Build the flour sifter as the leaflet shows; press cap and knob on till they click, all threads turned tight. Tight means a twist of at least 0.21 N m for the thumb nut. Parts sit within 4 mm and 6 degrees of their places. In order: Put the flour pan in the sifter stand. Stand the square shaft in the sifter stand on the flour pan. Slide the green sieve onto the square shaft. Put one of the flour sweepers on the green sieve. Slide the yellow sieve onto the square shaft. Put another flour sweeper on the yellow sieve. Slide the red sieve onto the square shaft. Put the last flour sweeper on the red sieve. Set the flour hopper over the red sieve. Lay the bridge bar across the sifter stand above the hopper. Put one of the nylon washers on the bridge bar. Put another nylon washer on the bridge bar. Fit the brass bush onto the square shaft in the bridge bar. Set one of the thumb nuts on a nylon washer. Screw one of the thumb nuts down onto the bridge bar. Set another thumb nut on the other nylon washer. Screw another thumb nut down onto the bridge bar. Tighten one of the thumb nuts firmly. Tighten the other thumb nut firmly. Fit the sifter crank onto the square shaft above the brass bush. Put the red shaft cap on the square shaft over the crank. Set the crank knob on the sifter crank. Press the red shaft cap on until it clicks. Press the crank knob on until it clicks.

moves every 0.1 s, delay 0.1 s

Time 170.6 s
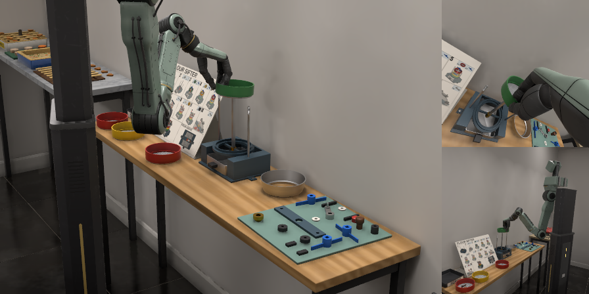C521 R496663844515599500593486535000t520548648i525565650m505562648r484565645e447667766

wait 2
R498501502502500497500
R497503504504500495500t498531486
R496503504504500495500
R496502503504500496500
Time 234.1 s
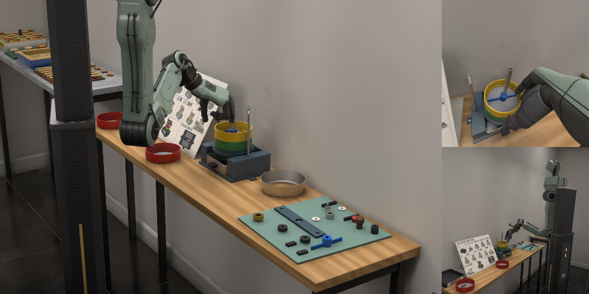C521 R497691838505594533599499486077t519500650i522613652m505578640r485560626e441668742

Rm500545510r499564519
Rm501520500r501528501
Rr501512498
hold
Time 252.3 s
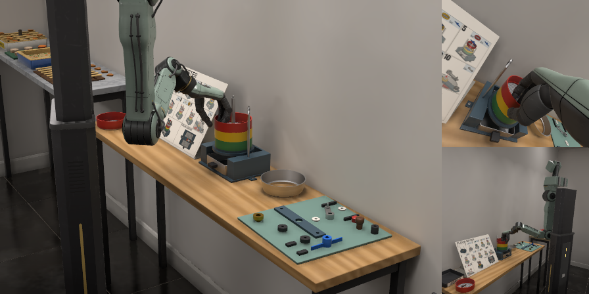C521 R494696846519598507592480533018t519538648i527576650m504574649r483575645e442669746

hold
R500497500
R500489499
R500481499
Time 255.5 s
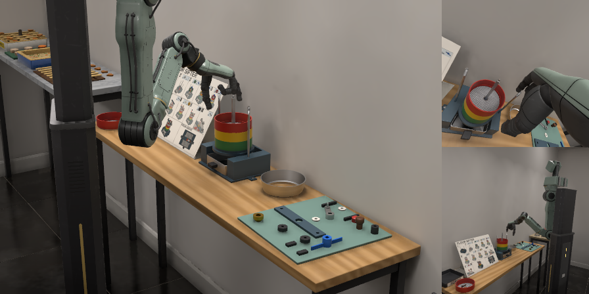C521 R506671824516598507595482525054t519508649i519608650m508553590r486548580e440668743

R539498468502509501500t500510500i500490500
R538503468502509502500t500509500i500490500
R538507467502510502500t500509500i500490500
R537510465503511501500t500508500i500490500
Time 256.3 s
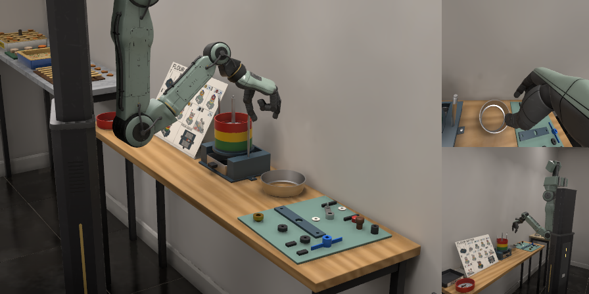C521 R538678793512598513599488493023t520527648i520586649m508552589r486549579e436668746

R534522452504515501500t501508499i501491499m500500499r500500499
R533524449505516501500t500499501i500499500m500501500r500499500
R531526446505516501500t500502500i500497500
R528528444505516501500t499496501i499504501m500500501r500500501
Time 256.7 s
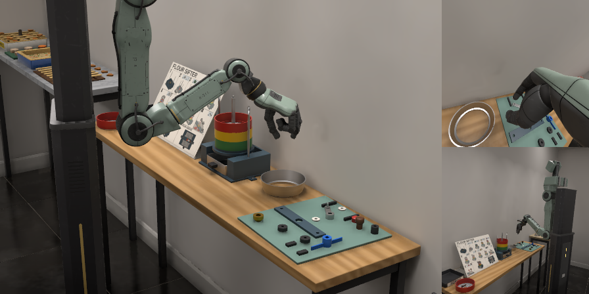C521 R553688771513597518595493471021t520528648i520583650m508553589r486548580e438669749

R526529443505516500500i499502500
R524530442504516500500
R521530442504516500500
R518531441504515499500
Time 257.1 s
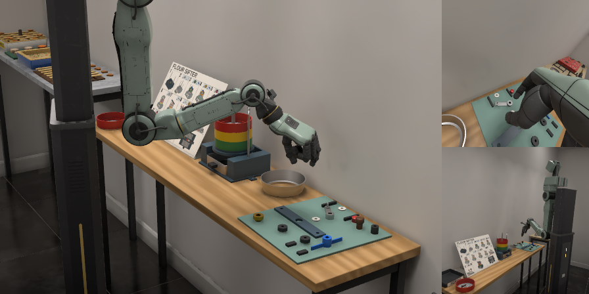C521 R563700746516596523586498449023t519526649i520585650m508552589r486548580e442669750

R515531440503513499500
R513531441503512499500
R512531441503511499500
R510531442501508499500
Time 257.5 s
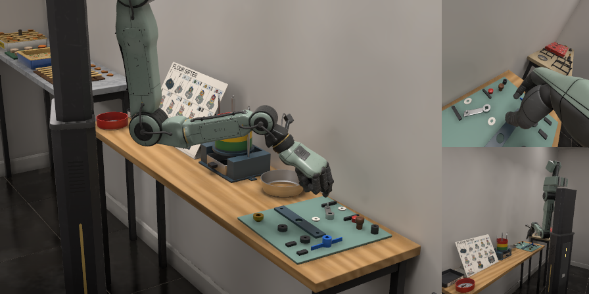C521 R569713720522594526576501435024t519526649i520585650m508552589r486549580e450668748

R508530444500505499500
R506525453
R504519466499502500500
R502512481
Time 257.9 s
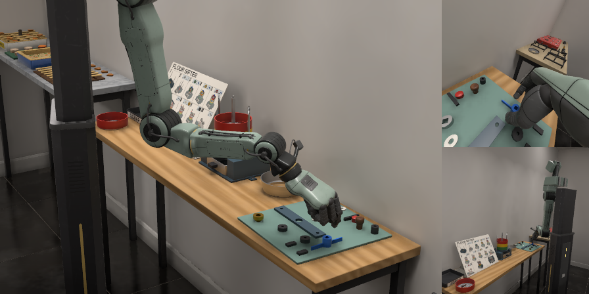C521 R572723699523594526573501432024t519526649i520585650m508552589r486549580e458667742

R500505494
R500501500
hold
hold
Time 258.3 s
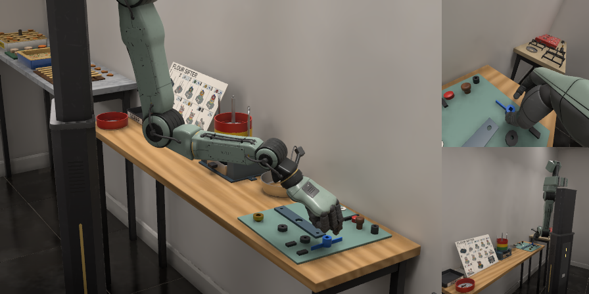C521 R572725697523594525572500431024t519526649i520585650m508552589r486549580e458667742

hold
hold
R501510501
R501520501
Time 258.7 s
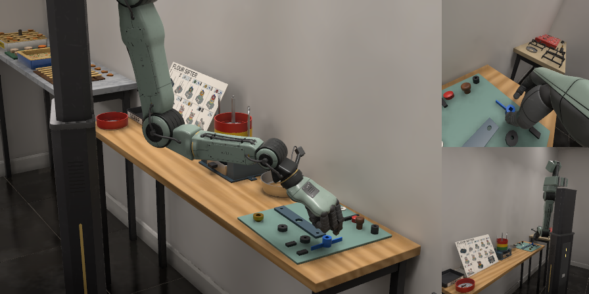C521 R572726697524594525572500431024t519526649i520585650m508552589r486549580e459667742

R500521500
R500515500
R500508500
hold
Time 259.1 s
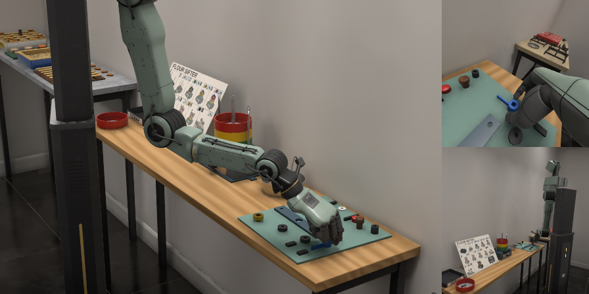C521 R573733697523594525572500431024t519526649i520585650m508552589r486549580e460667741

hold
Rt500503500i500498500
Rt500506500i500495500
Rt500506500
Rt500505500i501495500
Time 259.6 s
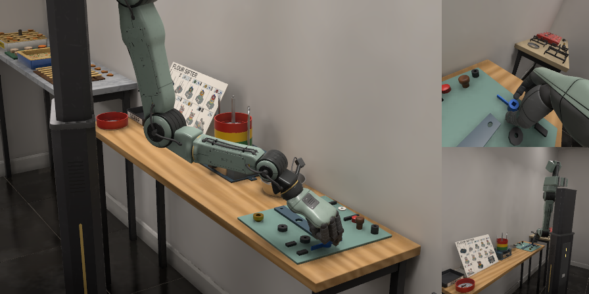C521 R573733697524594525572500431018t519530649i520582650m508552589r486549580e459667741

Rt500505500i501495500
Rt500505500i501495500
Rt500505500i500495500
Rt500502499i500498499
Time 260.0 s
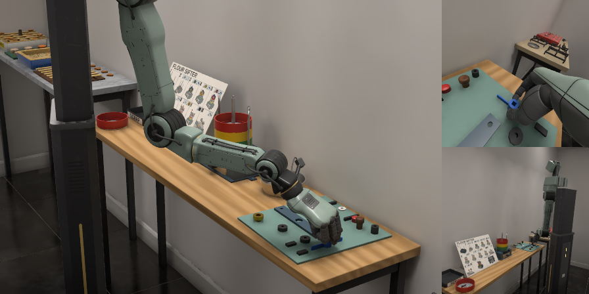C521 R573733697524594525572500431011t520535649i521578650m508552589r486549580e459667741

Rt501507498i501492498m500500498r500500498
Rt501513496i502487496m500500496r500500496
Rt501515496i502486496
Rt501515496i502486496m500500496r500500496
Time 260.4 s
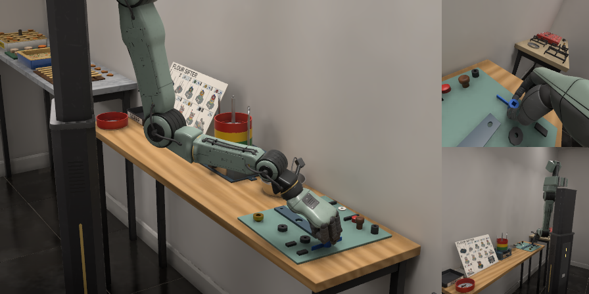C521 R573733697523594525572500431009t519537648i521576650m508553586r486549577e459667741

Rm500500496r500500497
Rm500500496r500500497
Rt502515496m500500496r500501497
R500498500
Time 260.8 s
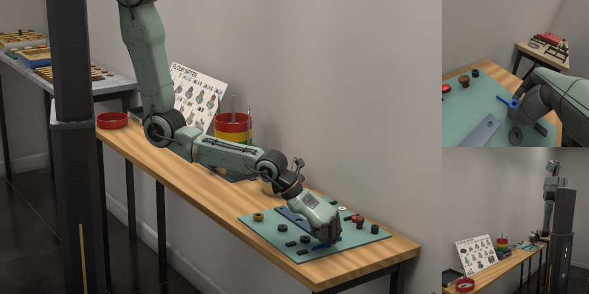C521 R573733697523594525572500431009t519537648i521576650m508553581r486549573e459667741

R499488502i502486496m500500496r500501497
R497478507
R493473518500498500500m500501497r500501497
R488472530500495500500
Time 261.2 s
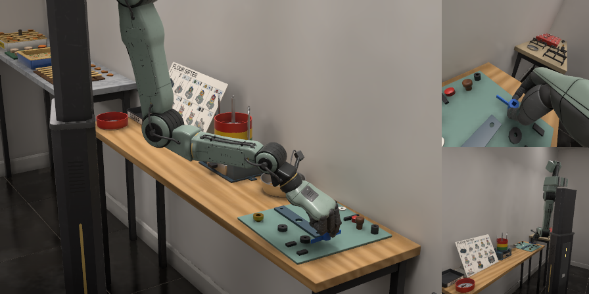C521 R571725701523594525573500432009t519537649i521576650m508553577r486550570e456668744

R483471541500492500500
R480468548501488500500m500501499r500501499
R479468552501485500500
R479469554501483500500
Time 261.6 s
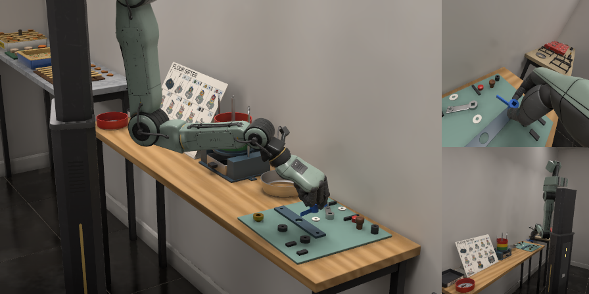C521 R563711721519594528583499444010t519537649i521576650m508554576r486551568e445669750

R478470554501482501500
R478470554501480501500
R479471555501479500500
R479471555502478500500
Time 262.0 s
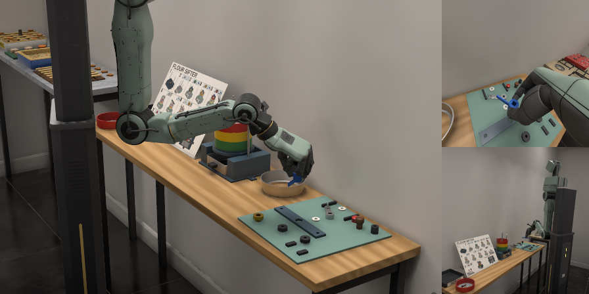C521 R553698745511594531595499469010t519537649i521576650m508555576r486551568e436668752

R478472556502478501500
R478472556501478501500
R478473556501477500500
R479473556502477500500
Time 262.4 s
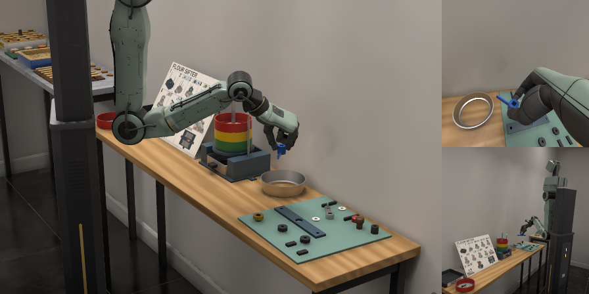C521 R543686769500594533600499501010t519537649i521576650m508555576r486551568e434668751

R479473557502477501500
R478474557501478501500
R478475557501479501500
R478475558501480501500
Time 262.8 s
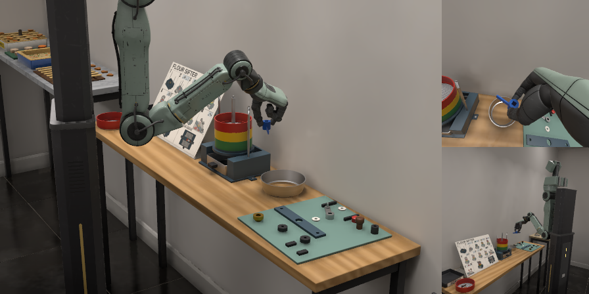C521 R533675794489594531594500533010t519537649i521576650m508555576r486551568e441669750

R477476559502481501500
R477477559502482501500
R477478559501483500500
R477479559501485500500
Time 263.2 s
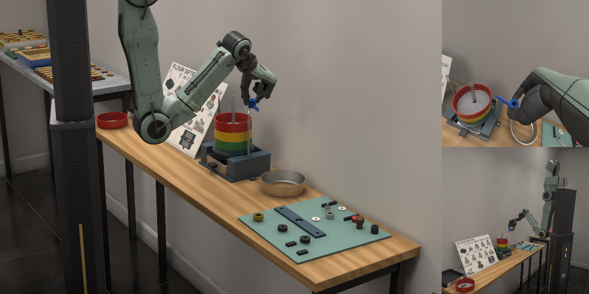C521 R523665819481594527583500557010t519537649i521576650m508555576r486551568e452668754

R476483559501489501500
R477488557501493501500
R481497547
R486506535502498500500
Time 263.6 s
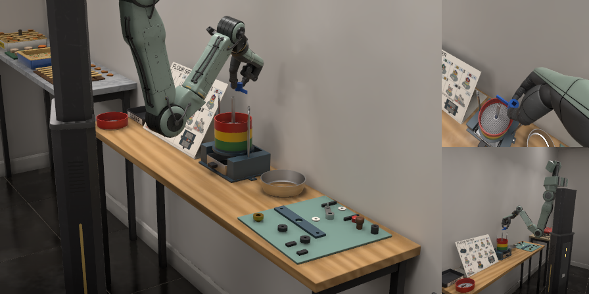C521 R513661844478594525575501566010t519537649i521576650m508555576r486551568e459667764

R492513519
R498515506
R500510501
hold
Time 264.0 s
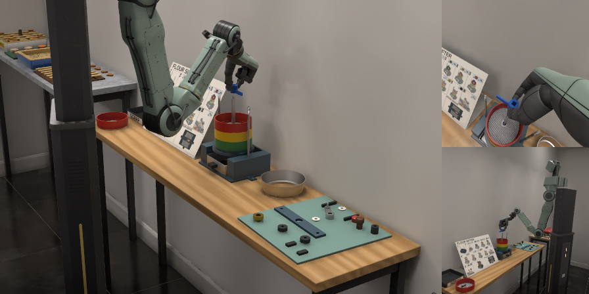C521 R511665847477594526575500566010t519537649i521576650m508555576r486551568e456667763

hold
hold
Rt503515496
hold
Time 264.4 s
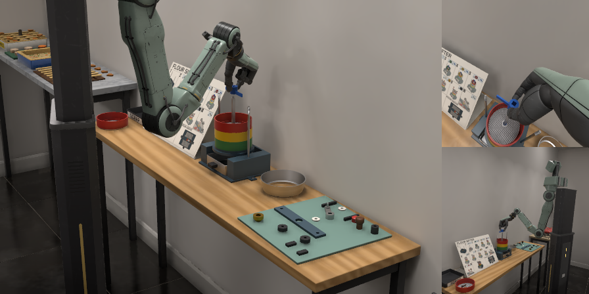C521 R511666847477594526575500566010t519537649i521576650m508555576r486551568e456667762

hold
R500501500500502500500
R499503500500505500500
R498504500499505500500
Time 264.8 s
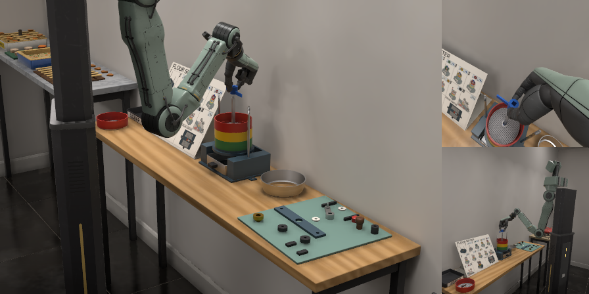C521 R511666847478594527577500564010t520537649i521576650m508555576r486551568e455667762

R499504499499504500500
R499505499500503500500
R500505500
R500505500
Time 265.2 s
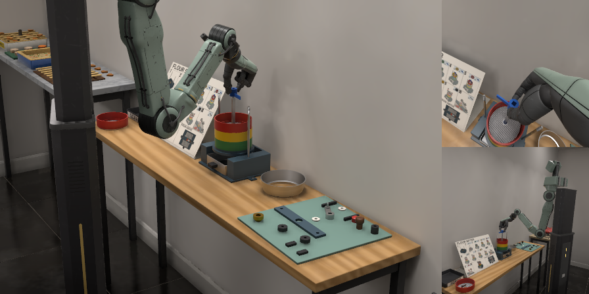C521 R511668847479594527580500560010t520537649i521576650m508555576r486551568e453668760

R500504500
R500504500
R500505500
R500505500
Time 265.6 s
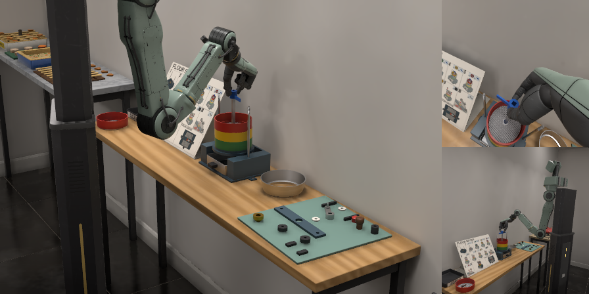C521 R511670847479594527580500560010t520537649i521576650m508555576r486551568e452668760

R500505500
hold
R500501500
hold
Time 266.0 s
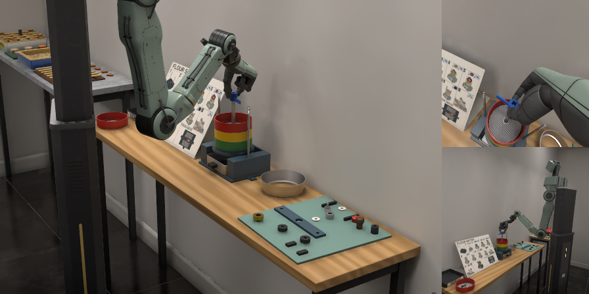C521 R511672847479594527580500560010t520537649i521576650m508555576r486551568e452668759

hold
R500513500500496500500
R501527500500492500500
R501534500500492500500
R501536500500493500500
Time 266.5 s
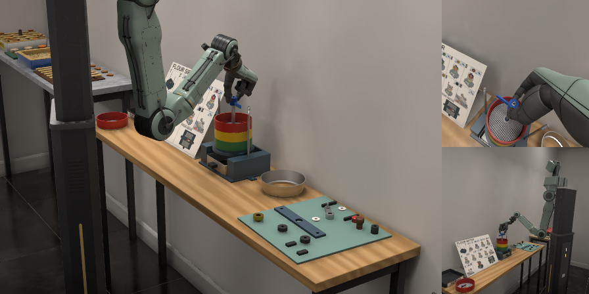C521 R511679847477594525575500566010t520537649i521576650m508555576r486551568e450668756

R500536500
R500533500
R499525499
R500515499
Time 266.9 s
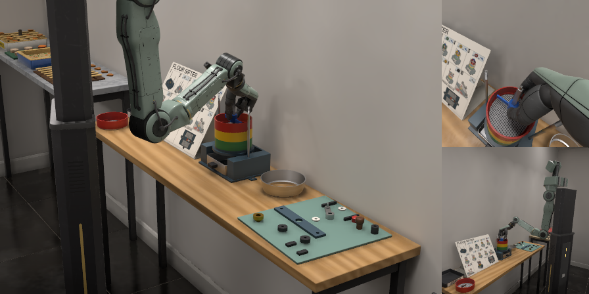C521 R511694847476594524572501570010t520537649i521576650m508555576r486551568e446669753

R500506500
hold
hold
Rt501511497i501489497
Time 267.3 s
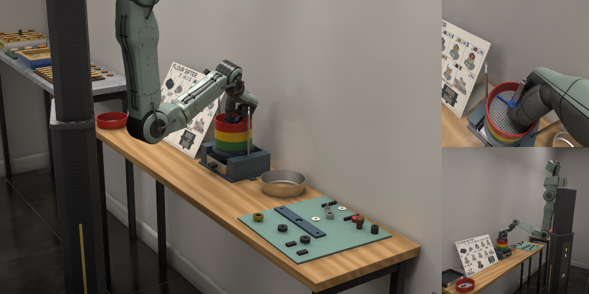C521 R511697847476594525572500569011t520536649i521577650m508555576r486551568e446669753

Rt500504499i500496499
Rt500499500i500501500
hold
Rt500499500i500501500
hold
Rt500497500i499503500
Rt500493500i499506500m500498503r500499503
Rm500499504r500498507
Rt500496500i500503500m500500507r500497508
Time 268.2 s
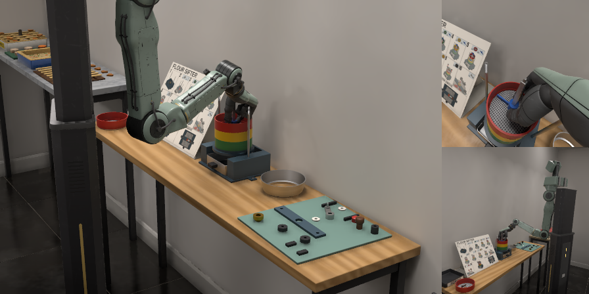C521 R511697847476594524572500569018t520530649i520582650m508553577r486551569e446669753

Rt500499500m500500507r500498508
Rm500501505
R500498500m500500503r500500503
R500489500m499500503
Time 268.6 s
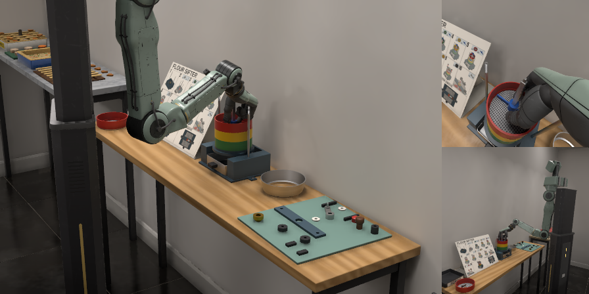C521 R511697847476594524572500569022t519528649i520584650m508554585r486548578e446669753

R500479500
R501474500m500500502
R501474499m500500502
R504479494
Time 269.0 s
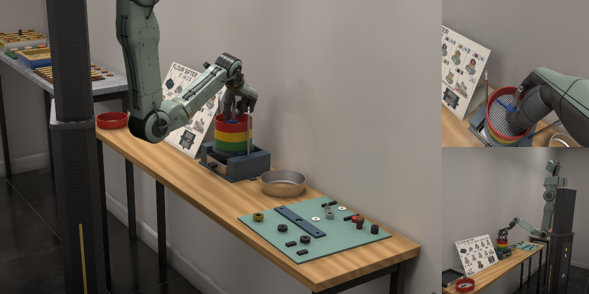C521 R511688847476594525572500569022t519528649i520584650m508553587r486548579e448668755

R507487490m500500502r500500501
R506494492
R502498497
hold
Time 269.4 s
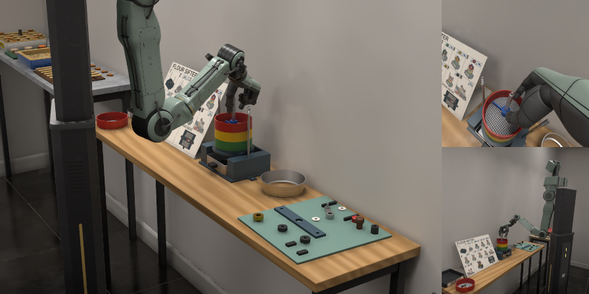C521 R513683844476594525572500569022t519528649i520584650m508553589r486548580e449668755

hold
Rt500499500i500502500m500499501
Rt500491502i500512502m499499512r500499505
Rt500476502i501524502m498516540r500501528
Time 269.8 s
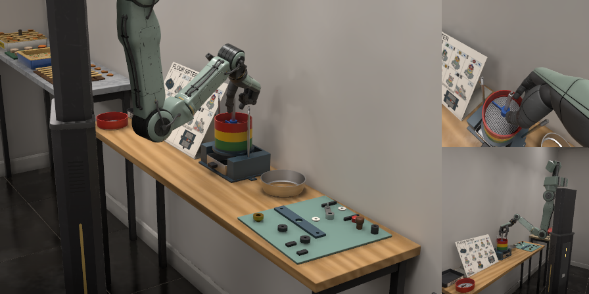C521 R513683844476594524572500569022t519528649i520585650m508552590r486548580e449668756

Rt500466500i502533500m497544555r498533559
Rt500469497i505528497m498569544r497566558
Ri506517497m499549521r497566534
Rm500529502r500542507
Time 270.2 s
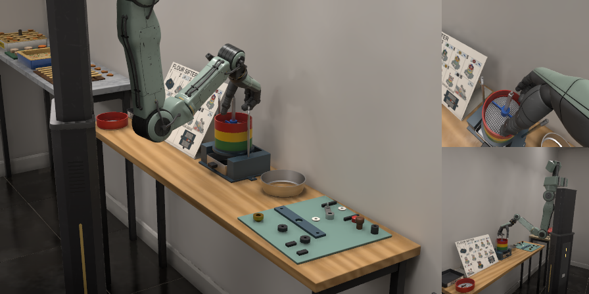C521 R513683844476594524572500569103t519492649i524622650m505606650r484593645e449668756

Rt500497499m500513499r501519498
Rr501512499
Rr500508499
hold
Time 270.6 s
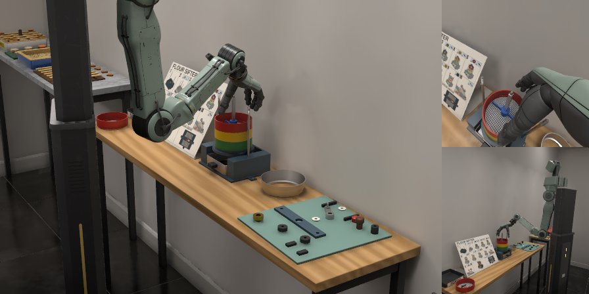C521 R513683844476594524572500569115t519487647i527625649m505625650r484624646e449668756

R502495492500501500500
R507488480500503500500
R512480466500507500500
R516473455500512500500
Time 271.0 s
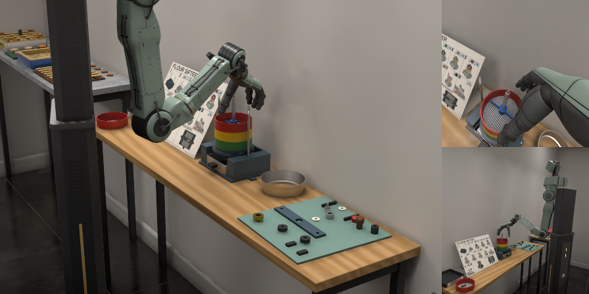C521 R515679838477594526574500567115t519487647i527625649m505626650r484626645e448669754

R517470450500514500500
R517471450499513500500
R514475458499509501500
R511482470499505501500
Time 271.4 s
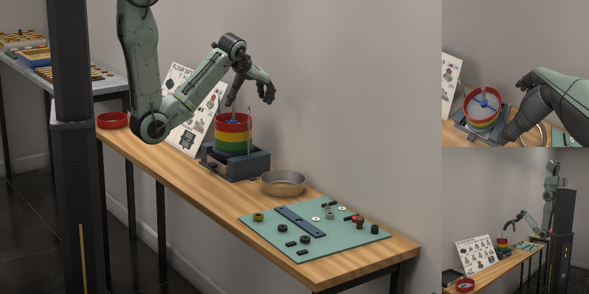C521 R523667817483594530586499551115t519487647i527625649m505626650r484626645e449669753

R507490483499502500500
R502496494
R500499499
hold
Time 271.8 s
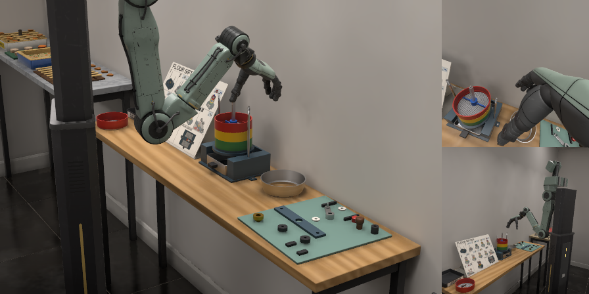C521 R525663811483594530587500549115t519487647i527625649m505626650r484626645e450668753

hold
B499500504
B497500513
B494500527
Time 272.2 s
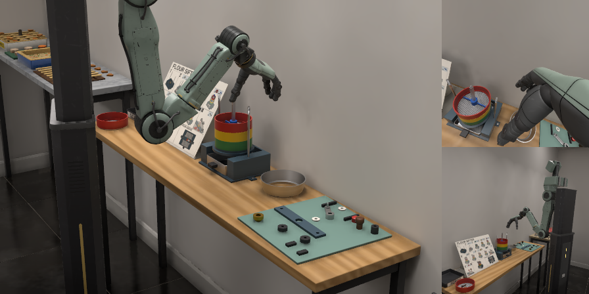C521 R524663811483594530587500550115t519487647i527625649m505626650r484626645e450668753

B491500539
R498500501 B488499549
B486499555
B486499557
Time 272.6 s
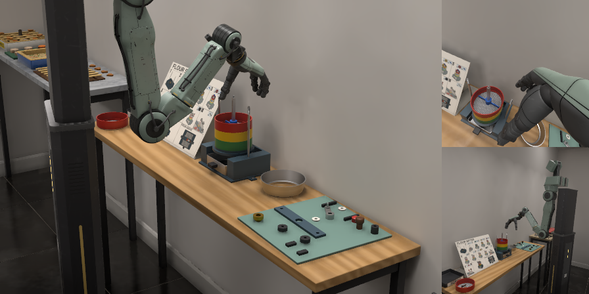C521 R511663823479594527580500560115t519487647i527625649m505626650r484626645e444668756

B487499556
B487499553
B488499546
B491500537
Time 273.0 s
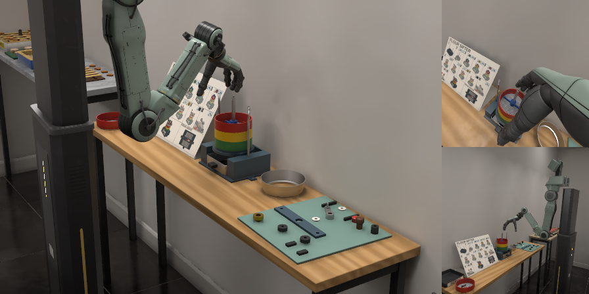C521 R491663835475594523569500573115t519487647i527625649m505626650r484626645e436668757

B494500526
B497500513
R503500500
hold
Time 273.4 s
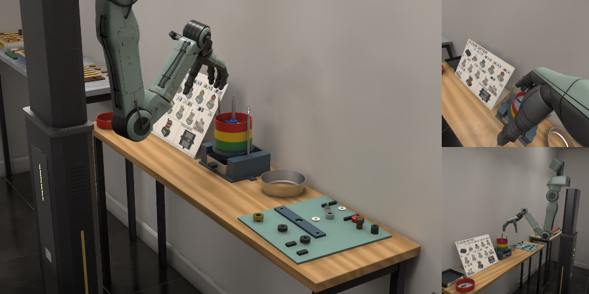C521 R483663838474594522564500577115t519487647i527625649m505626650r484626645e434668758

hold
hold
R505507490500500499500t500505501i500499500m500499500r500499500
R511516479500499498500t500509501i500496501m500496500r500496500
